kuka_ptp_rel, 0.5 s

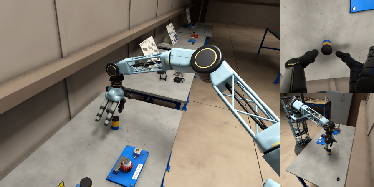R joints 24 64 44 61 -42 69 -88, 927 -55 117, 0 0 -100, -26 97 0, 54, tips 0 -40 176, 30 125 157, 0 37 177, -30 124 157. Torso joints 544. Base. Camera 188 527 773, 60 -63 -49, -70 -71 6

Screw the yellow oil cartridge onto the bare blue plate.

PTP_REL {A1 -0.20, A2 0.40, A3 -0.09, A4 -0.68, A5 -0.05, A6 0.08, A7 -0.97}
GRIP(53.9)
